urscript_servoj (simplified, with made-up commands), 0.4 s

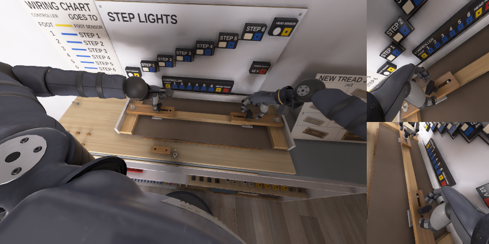R joints 81 34 -93 82 101 -48 -29, 589 -77 982, 0 -1 -100, 34 94 -1, 47, tips 15 15 124, 24 78 125, 6 78 125, -10 40 66, -21 39 60. L joints 83 78 -102 132 37 -70 87, 443 328 984, 0 -1 -100, -94 -34 0, 47, tips 15 -16 125, 24 -78 126, 6 -78 126, -10 -41 66, -22 -39 60. Torso joints 771. Base. Head 26 56. Camera 113 31 1471, 50 25 -83, 44 -90 0
right: servoj([1.4154, 0.6006, -1.6183, 1.4342, 1.7578, -0.8359, -0.5086])
right: rq_move(129)
right: set_thumb([0.015, 0.015, 0.124])
right: set_index([0.024, 0.078, 0.125])
right: set_middle([0.006, 0.078, 0.125])
right: set_ring([-0.010, 0.040, 0.066])
right: set_little([-0.021, 0.039, 0.060])
left: servoj([1.4408, 1.3695, -1.7883, 2.3057, 0.6486, -1.2243, 1.5195])
left: rq_move(129)
left: set_thumb([0.015, -0.016, 0.125])
left: set_index([0.024, -0.078, 0.126])
left: set_middle([0.006, -0.078, 0.126])
left: set_ring([-0.010, -0.041, 0.066])
left: set_little([-0.022, -0.039, 0.060])
set_torso([0.771])
set_base([0.000, 0.000, 0.0000])
set_head([0.4551, 0.9775])

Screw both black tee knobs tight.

right: servoj([1.3454, 0.3650, -1.4295, 0.9716, 2.0016, -1.3975, -1.4529])
right: rq_move(158)
right: set_thumb([0.015, 0.022, 0.124])
right: set_index([0.024, 0.072, 0.125])
right: set_middle([0.006, 0.071, 0.125])
left: servoj([1.4278, 1.0908, -1.7368, 2.1974, 0.8387, -1.7812, 2.2330])
left: rq_move(165)
left: set_thumb([0.015, -0.022, 0.125])
left: set_index([0.024, -0.069, 0.126])
left: set_middle([0.006, -0.069, 0.126])
left: set_little([-0.021, -0.039, 0.059])
set_torso([0.770])
set_base([0.000, 0.000, -0.0004])
set_head([0.4524, 0.9781])
